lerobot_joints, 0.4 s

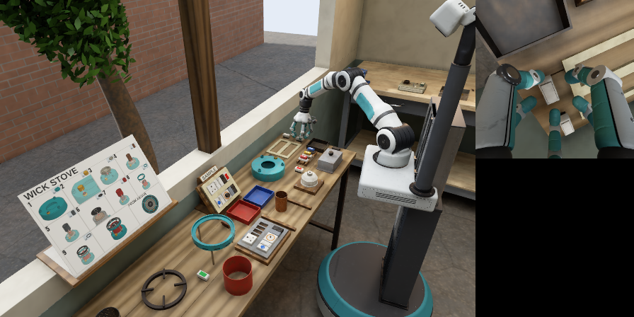R joints 44 57 68 14 62 -55, 559 -406 43, 6 24 -97, 100 5 8, 56, tips 0 -36 147, 34 -11 146, 21 29 147, -21 29 147, -35 -11 146. Torso joints 664. Base. Camera 156 1370 1056, 36 -76 -54, -92 -39 -5
{"j1.pos": 44.0, "j2.pos": 57.1, "j3.pos": 68.3, "j4.pos": 14.1, "j5.pos": 62.4, "j6.pos": -54.9, "grip.pos": 35, "thumb_x.pos": 0.0, "thumb_y.pos": -36.0, "thumb_z.pos": 146.8, "index_x.pos": 33.9, "index_y.pos": -11.2, "index_z.pos": 146.4, "middle_x.pos": 21.1, "middle_y.pos": 28.9, "middle_z.pos": 146.6, "ring_x.pos": -20.9, "ring_y.pos": 29.0, "ring_z.pos": 146.7, "little_x.pos": -34.6, "little_y.pos": -11.4, "little_z.pos": 146.3, "t1.pos": 663.5, "forward.pos": 0.0, "left.pos": 0.0, "turn_left.pos": 0.0}

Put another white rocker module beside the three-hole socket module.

{"j1.pos": 44.1, "j2.pos": 58.2, "j3.pos": 68.3, "j4.pos": 14.5, "j5.pos": 61.2, "j6.pos": -55.1, "grip.pos": 35, "thumb_x.pos": 0.0, "thumb_y.pos": -36.1, "thumb_z.pos": 146.8, "index_x.pos": 34.0, "index_y.pos": -11.4, "index_z.pos": 146.4, "middle_x.pos": 21.2, "middle_y.pos": 28.7, "middle_z.pos": 146.3, "ring_x.pos": -20.9, "ring_y.pos": 29.3, "ring_z.pos": 146.2, "little_x.pos": -34.7, "little_y.pos": -11.4, "little_z.pos": 146.2, "t1.pos": 663.6, "forward.pos": 0.0, "left.pos": 0.2, "turn_left.pos": 0.0}
